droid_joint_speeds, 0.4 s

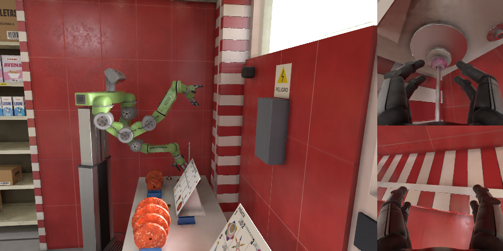R joints -20 54 50 44 72 -98 9, 648 179 772, 45 86 -26, 12 23 97, 126, tips 18 -74 147, 18 74 147, -18 74 147, -18 -74 147. L joints 2 -25 61 60 5 -95 -8, 518 309 126, 27 40 -88, -81 58 1, 62, tips 18 39 147, 18 -39 147, -18 -39 147, -18 39 147. Torso joints 772. Base. Camera 919 -1637 864, -18 97 -17, 98 19 1

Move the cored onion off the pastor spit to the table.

[0.00, 0.00, 0.00, 0.00, 0.00, 0.00, 0.00, 0.00, 0.000, 0.000, 0.000, 0.000, 0.000, 0.000, 0.000, 0.000, 0.000, 0.000, 0.000, 0.000, 0.01, 0.06, -0.05, -0.05, -0.03, 0.07, 0.00, 0.51, 0.000, 0.000, 0.000, 0.000, 0.000, 0.000, 0.000, 0.000, 0.000, 0.000, 0.000, 0.000, 0.000, 0.000, 0.000, 0.000]
